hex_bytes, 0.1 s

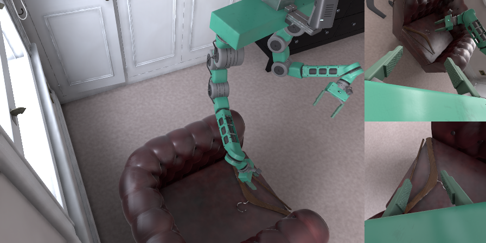R 452 1469 705, 58 79 -17, -29 2 -96, 70. L 799 1209 1001, -52 62 -58, -85 -30 44, 104. Base. Camera 1661, 3 80 60, 100 -4 0

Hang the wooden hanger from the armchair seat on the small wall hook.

7E582B8C678C7A68A153B800800800800800800000800800800
